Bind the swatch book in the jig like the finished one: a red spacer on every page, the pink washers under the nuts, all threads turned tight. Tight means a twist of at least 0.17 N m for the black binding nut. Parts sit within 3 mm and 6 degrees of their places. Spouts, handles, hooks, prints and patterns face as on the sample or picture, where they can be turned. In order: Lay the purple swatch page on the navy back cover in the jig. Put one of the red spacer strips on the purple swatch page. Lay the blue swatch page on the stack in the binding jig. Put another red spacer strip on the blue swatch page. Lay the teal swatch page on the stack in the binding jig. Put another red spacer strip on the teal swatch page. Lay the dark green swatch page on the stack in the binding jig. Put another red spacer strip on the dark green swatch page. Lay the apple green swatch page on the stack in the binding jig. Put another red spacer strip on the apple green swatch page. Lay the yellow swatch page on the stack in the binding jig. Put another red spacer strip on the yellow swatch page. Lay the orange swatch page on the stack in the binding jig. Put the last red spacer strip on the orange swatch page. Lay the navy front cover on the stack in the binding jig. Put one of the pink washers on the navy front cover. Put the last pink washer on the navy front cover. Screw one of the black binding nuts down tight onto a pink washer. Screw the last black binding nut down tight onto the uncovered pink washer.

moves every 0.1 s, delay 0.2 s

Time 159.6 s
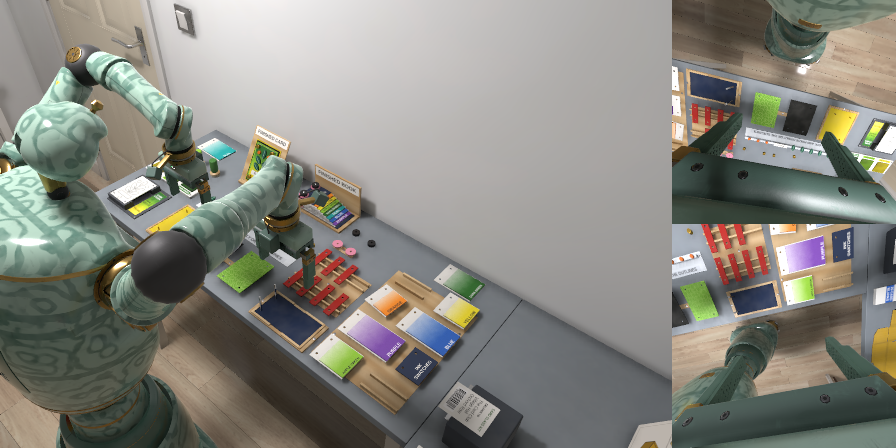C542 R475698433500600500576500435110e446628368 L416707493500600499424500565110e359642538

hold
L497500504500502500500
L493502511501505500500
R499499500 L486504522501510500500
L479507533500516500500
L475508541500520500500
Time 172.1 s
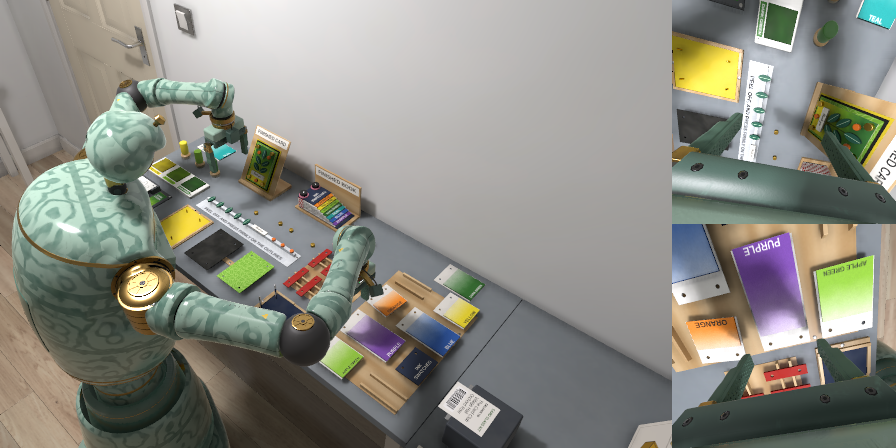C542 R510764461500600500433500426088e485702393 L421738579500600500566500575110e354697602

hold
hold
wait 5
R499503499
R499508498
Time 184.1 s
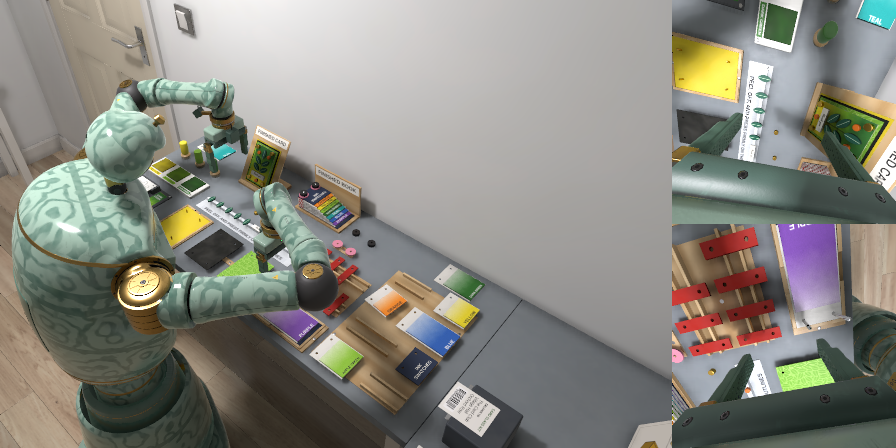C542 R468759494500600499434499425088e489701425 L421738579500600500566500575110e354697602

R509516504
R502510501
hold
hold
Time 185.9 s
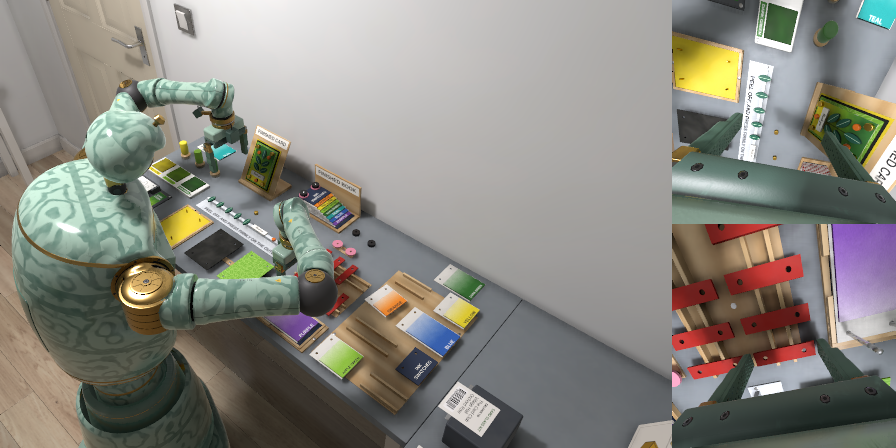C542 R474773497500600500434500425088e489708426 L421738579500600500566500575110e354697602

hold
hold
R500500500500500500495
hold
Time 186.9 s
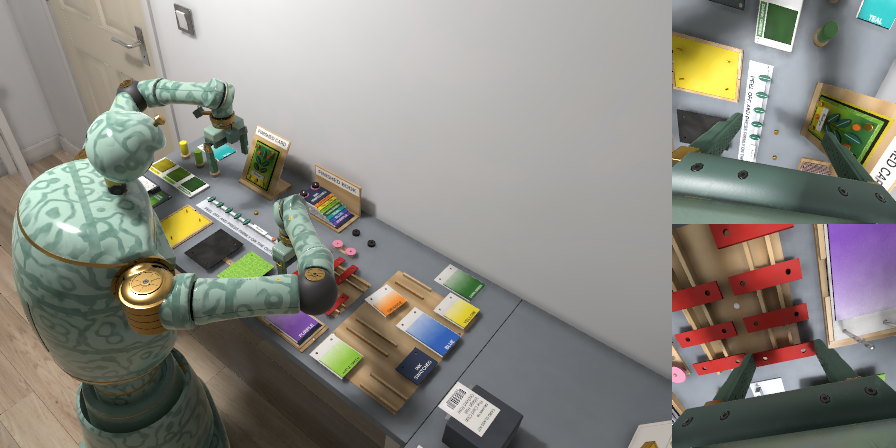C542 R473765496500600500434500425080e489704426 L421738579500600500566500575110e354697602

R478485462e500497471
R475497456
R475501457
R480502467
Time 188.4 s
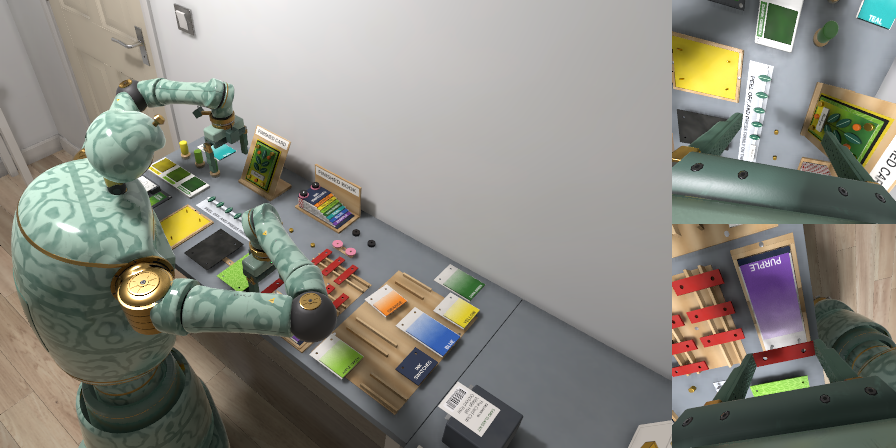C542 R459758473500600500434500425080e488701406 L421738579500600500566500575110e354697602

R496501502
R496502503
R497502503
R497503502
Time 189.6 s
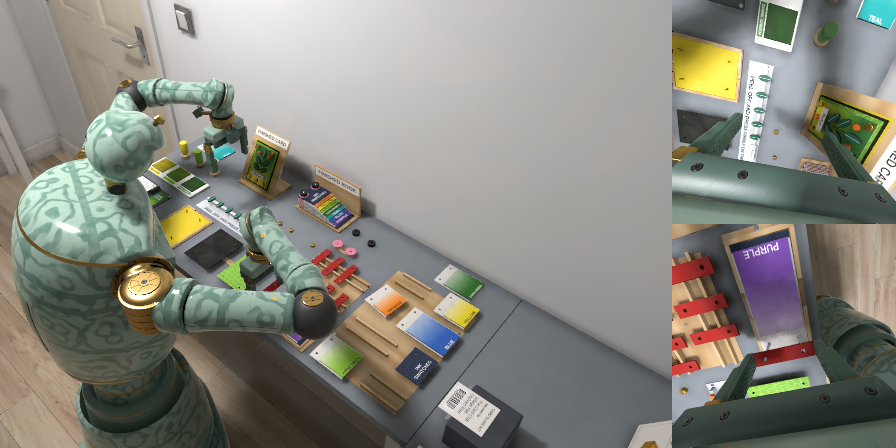C542 R457763474500600500434500425080e489704409 L421738579500600500566500575110e354697602

R500504500
R500503499
R500500500
hold
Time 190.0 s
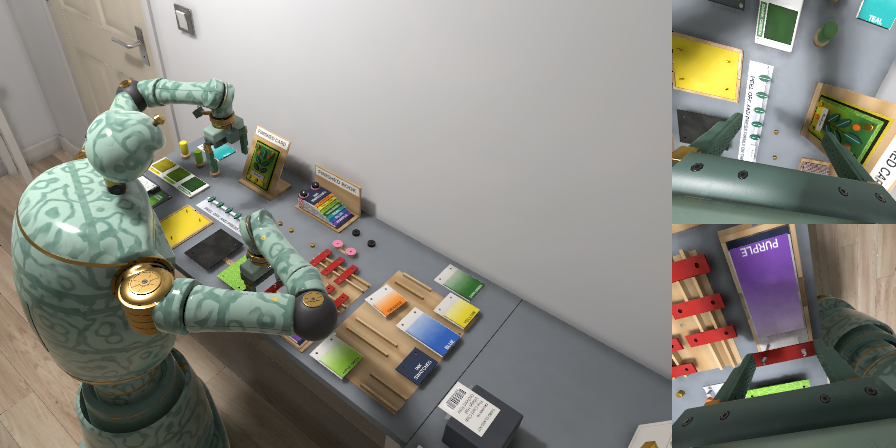C542 R457764475500600500434500425080e489705409 L421738579500600500566500575110e354697602

hold
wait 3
R500500499
hold
R500500499
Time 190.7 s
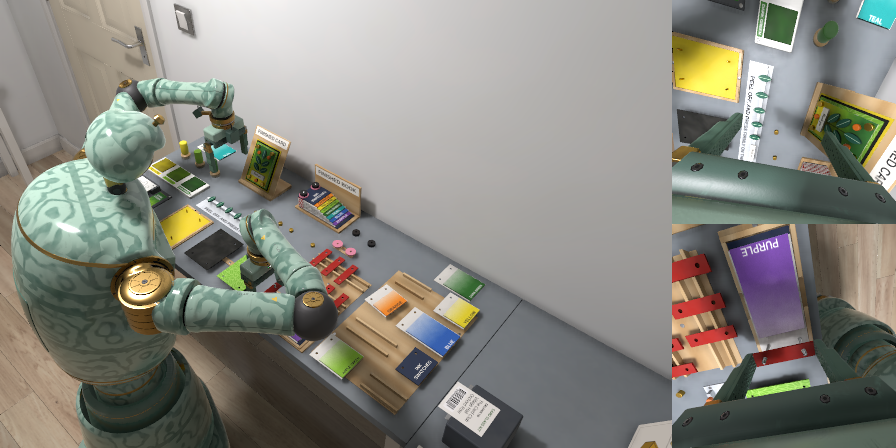C542 R457764475500600500434500425080e489705409 L421738579500600500566500575110e354697602

R500500500
hold
R499500500
R498500499
R499500499
R500501500
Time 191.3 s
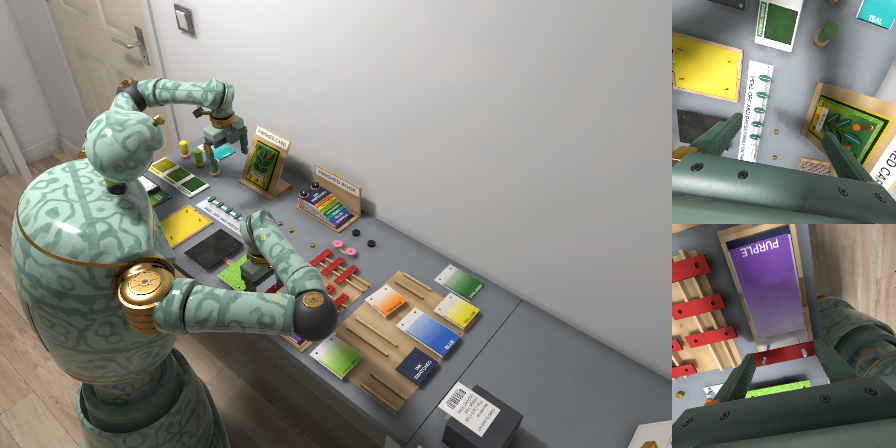C542 R457764474500600500434500425080e489705409 L421738579500600500566500575110e354697602

hold
hold
hold
R500507500
R500516500
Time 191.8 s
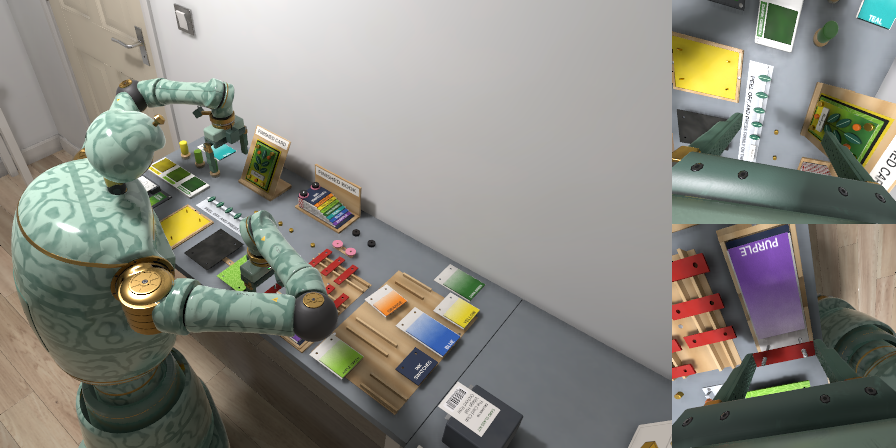C542 R457765474500600500434500425080e489705409 L421738579500600500566500575110e354697602

R500519499
R499517499501500500510
R499510499501500500508
hold
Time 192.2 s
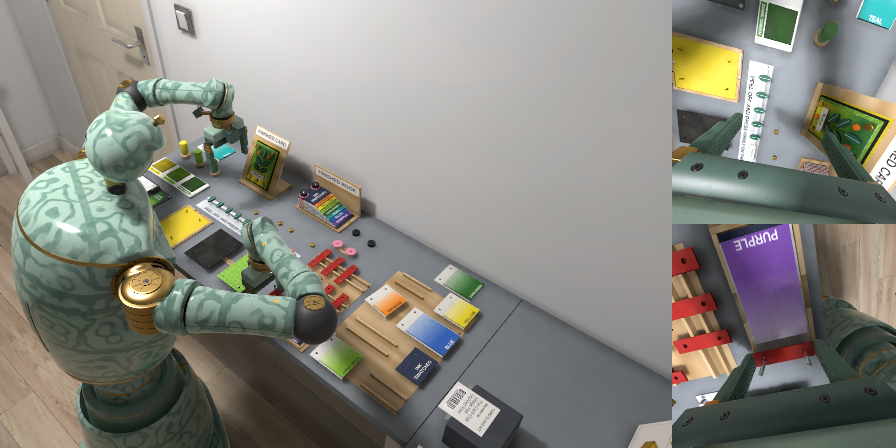C542 R457771474500600500434500425080e489709409 L421738579500600500566500575110e354697602

hold
hold
hold
R500492500
R500482500
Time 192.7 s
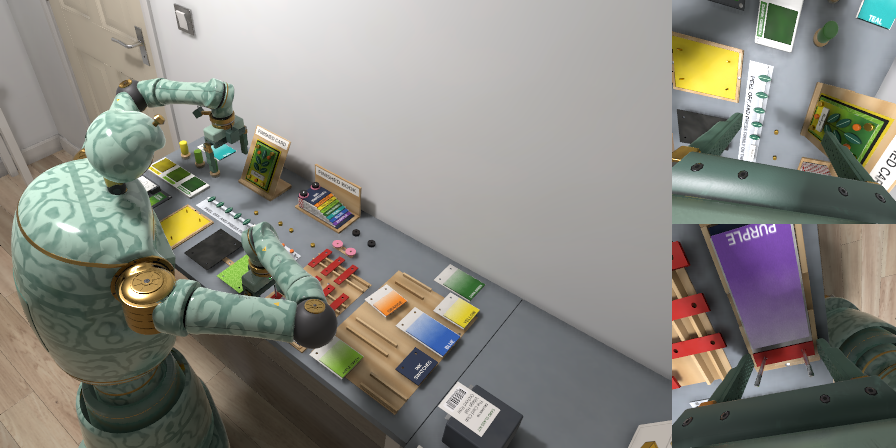C542 R457773474500600500434500425088e488710409 L421738579500600500566500575110e354697602

R500468500
R504461499
R521470497499500500500
R539486494
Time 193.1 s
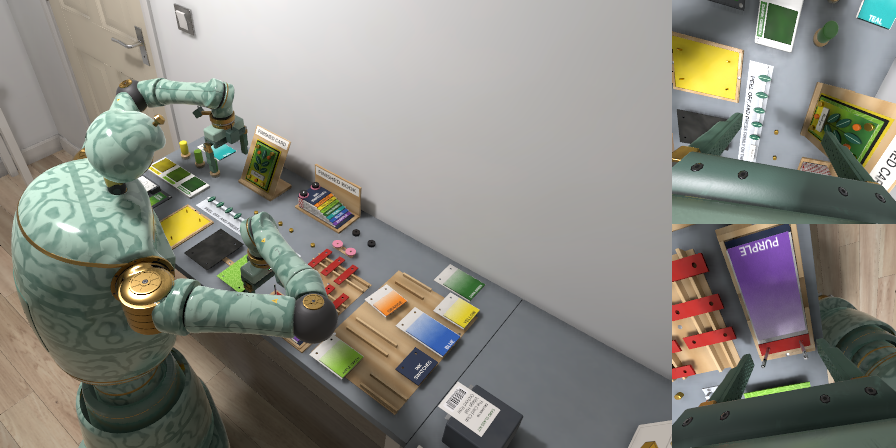C542 R458761474500600501434501425088e489703408 L421738579500600500566500575110e354697602

R549497493
R551500492
R551501492500501499500
R551502493
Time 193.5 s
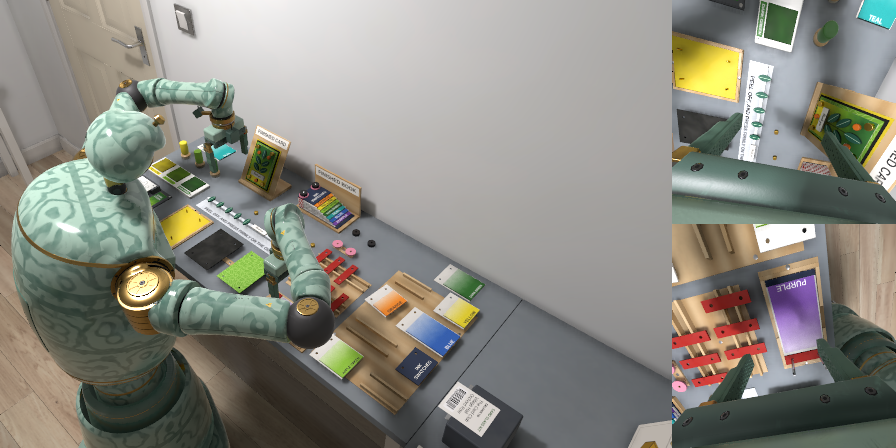C542 R480757471500600500434500425088e487699400 L421738579500600500566500575110e354697602

R551502493
R551502493500501500500
R551502492
R551502492
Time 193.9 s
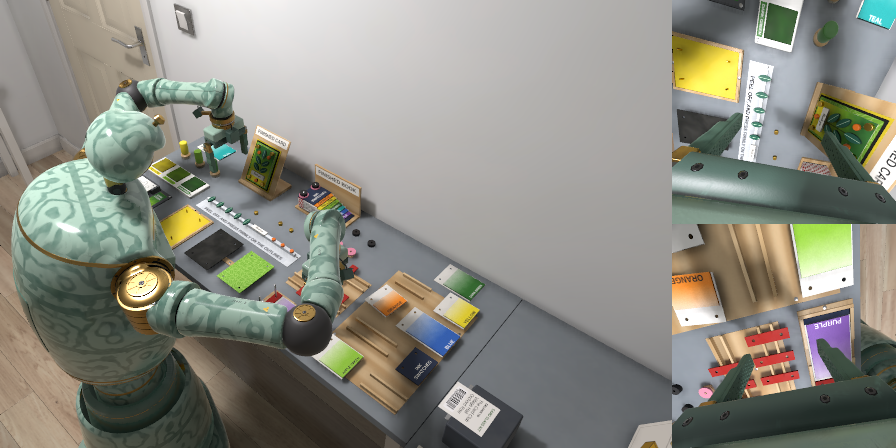C542 R500758468499600500433500426088e486699397 L421738579500600500566500575110e354697602

R552501493
R552501493
R552502493
R551503493500501499500
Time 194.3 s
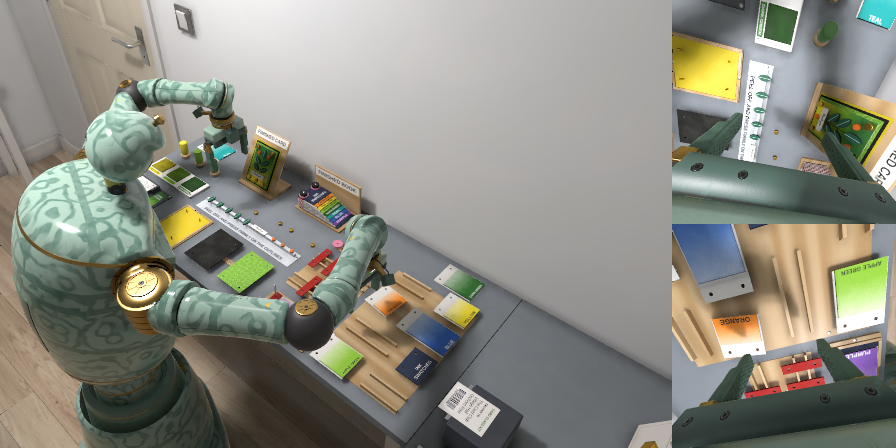C542 R525759465499600500433500426088e487698401 L421738579500600500566500575110e354697602

R549505494
R543509495
R527514497499500499500
R512516498
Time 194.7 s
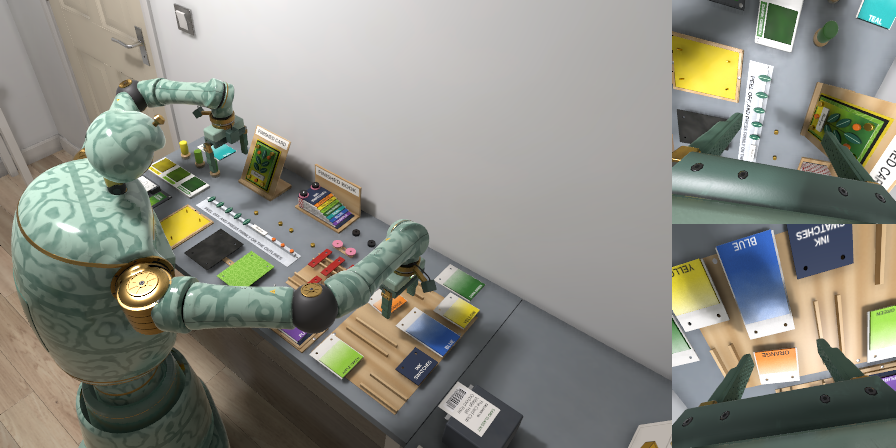C542 R542761462499600501432500427088e489700413 L421738579500600500566500575110e354697602

R503511500
hold
hold
hold
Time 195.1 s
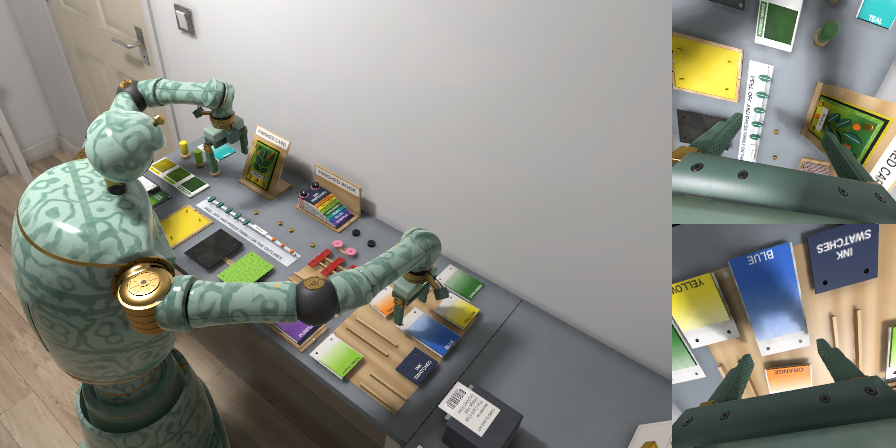C542 R546765462500600500432500427088e489703417 L421738579500600500566500575110e354697602

hold
R499504499
R499509499
R499512500500499500500
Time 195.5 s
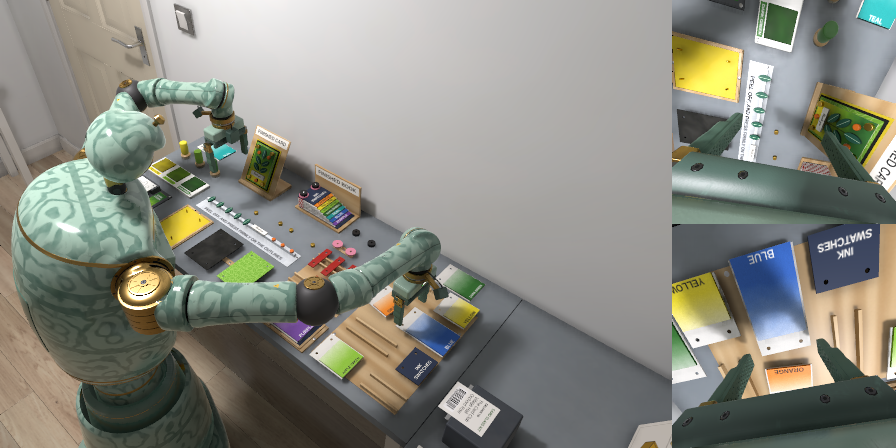C542 R546767462500600500432500427088e489703417 L421738579500600500566500575110e354697602

R500513500
R500512500
R499509500
hold
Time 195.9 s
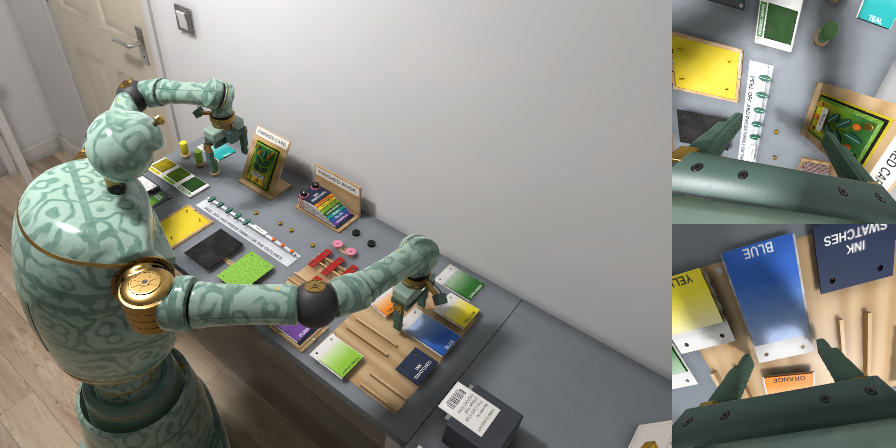C542 R546772462500600500433500426088e489706417 L421738579500600500566500575110e354697602

hold
hold
R500500499500500500488
hold
R499499500
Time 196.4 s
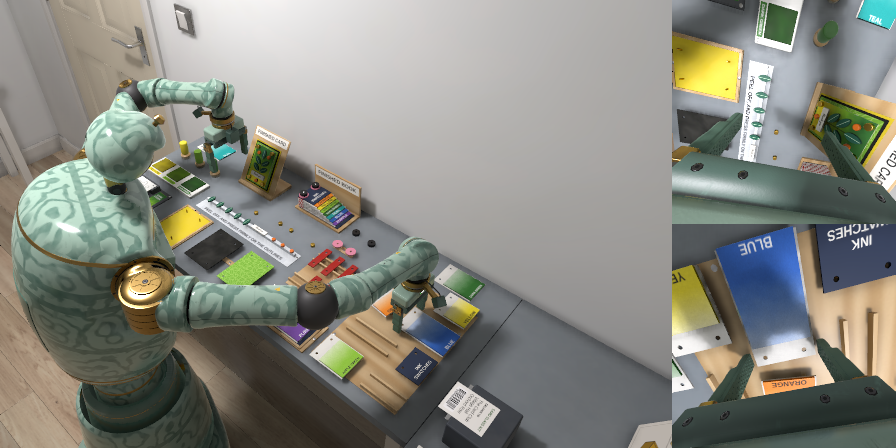C542 R546773462500600500433500426088e489707417 L421738579500600500566500575110e354697602

hold
R500499500500500500495
hold
hold
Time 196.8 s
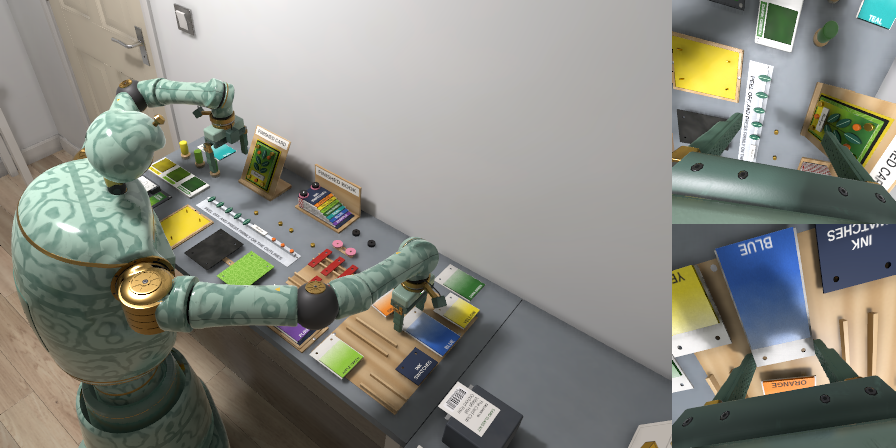C542 R546773462500600500433500426080e489707418 L421738579500600500566500575110e354697602

hold
R499491500
R498481500
R495467500
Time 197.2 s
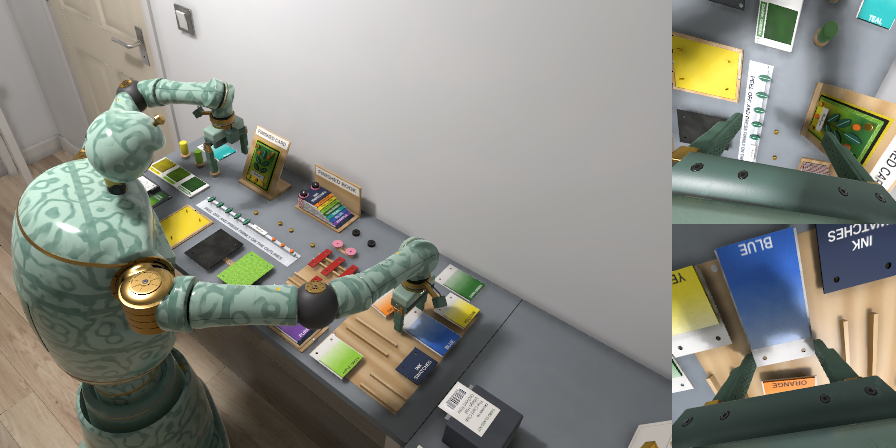C542 R546770462500600500433500426080e489706418 L421738579500600500566500575110e354697602

R489460500
R472469503
R456485504
R448496505
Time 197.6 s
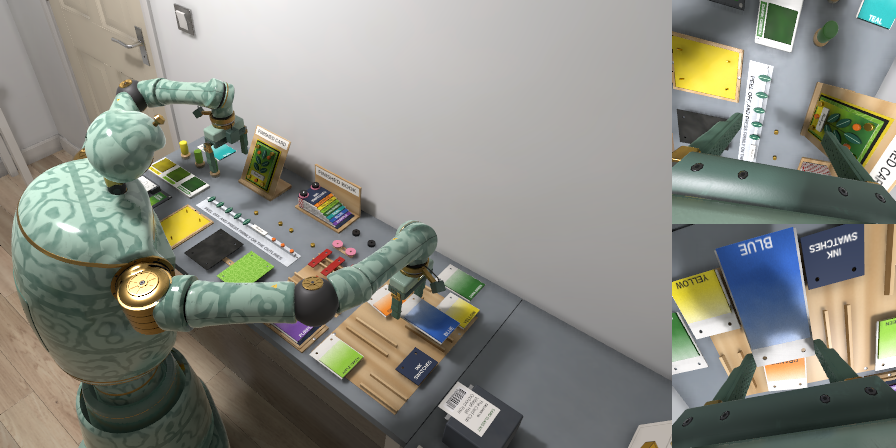C542 R540758463500600500433500426080e489698411 L421738579500600500566500575110e354697602

R446499506
R445500507
R446500506500499501500
R446501506
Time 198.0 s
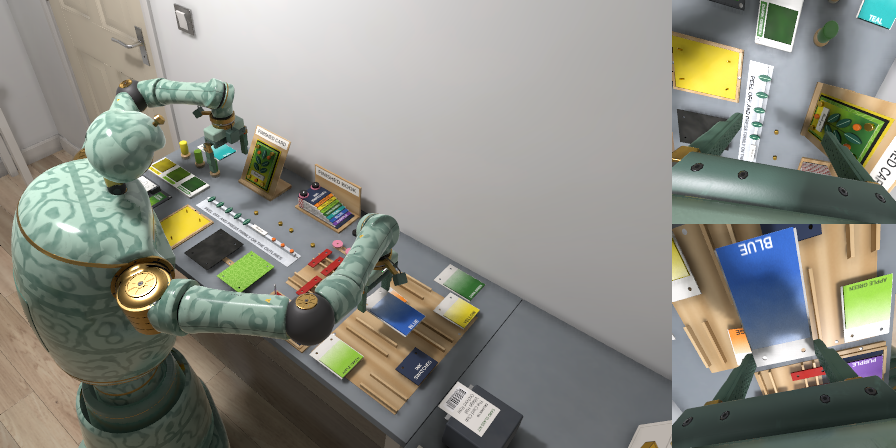C542 R517757465501600500433500426080e487697400 L421738579500600500566500575110e354697602

R446501507
R445501507
R446500506
R446500506501499500500
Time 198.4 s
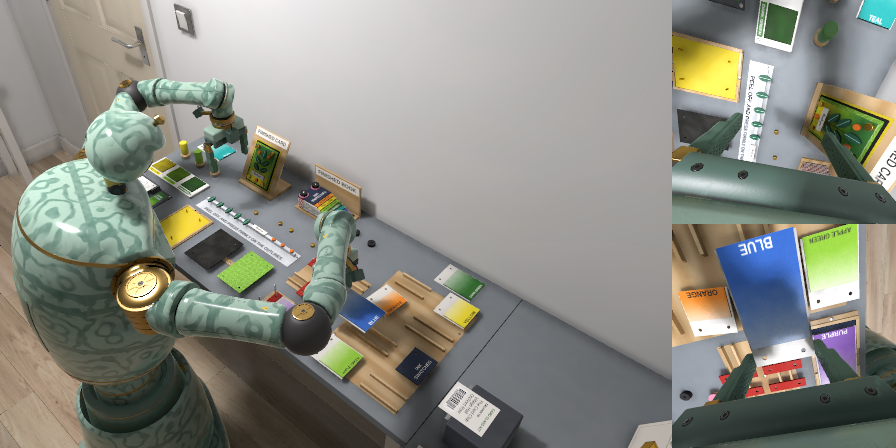C542 R494757468500600500433500426080e486698396 L421738579500600500566500575110e354697602

R446501507
R447501507
R450501507
R462501505
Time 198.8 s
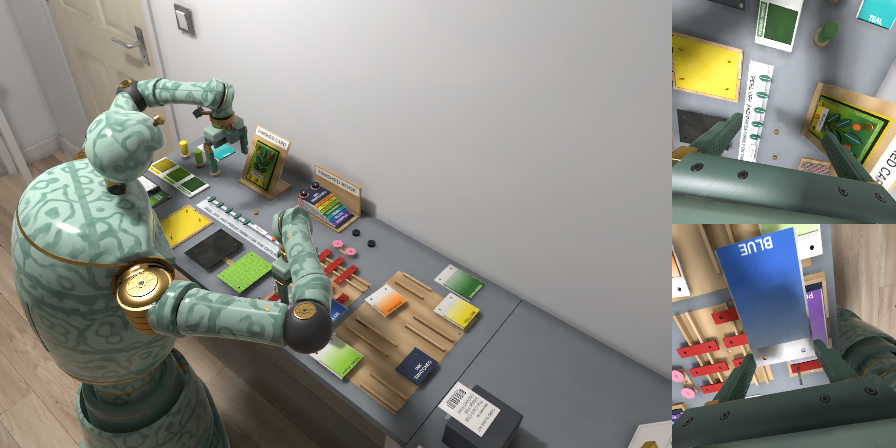C542 R469757471501600500434501425080e487699400 L421738579500600500566500575110e354697602

R474500503
R487500502
hold
hold
